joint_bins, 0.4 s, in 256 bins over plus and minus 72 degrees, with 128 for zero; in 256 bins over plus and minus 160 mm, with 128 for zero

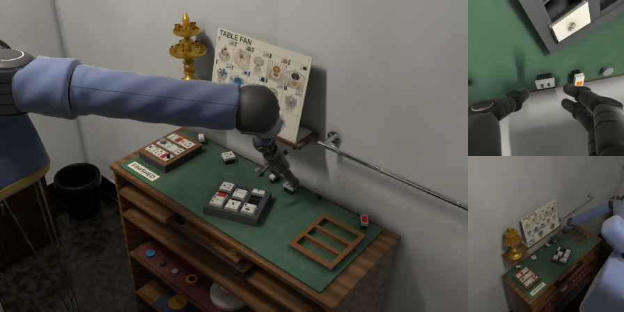R joints 83 53 -119 89 -28 -22 46, 892 -458 93, 52 -1 -85, 24 96 14, 61, tips 0 -42 176, 15 41 178, -15 41 178. Torso joints 915. Base. Camera -388 -1335 1238, 62 55 -56, 66 -75 -1

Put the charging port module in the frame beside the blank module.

128 128 128 127 128 128 128 102 128 128 128 128 128 128 128 128 128 128 128 128 128
